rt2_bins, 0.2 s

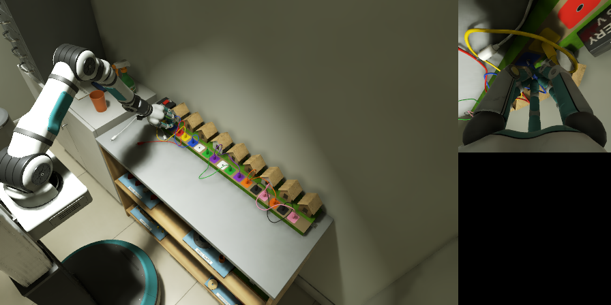R 715 148 67, 62 -24 -75, 71 -23 66, 11, tips 0 -13 147, 13 -4 147, 8 11 147, -8 11 147, -13 -4 146. Base. Camera 15 -776 1203, 51 39 -77, 66 -75 6

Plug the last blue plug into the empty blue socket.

0 124 129 126 121 104 128 243 128 128 128 128 128 128 128 128 128 128 128 128 128 128 128 128 128 128
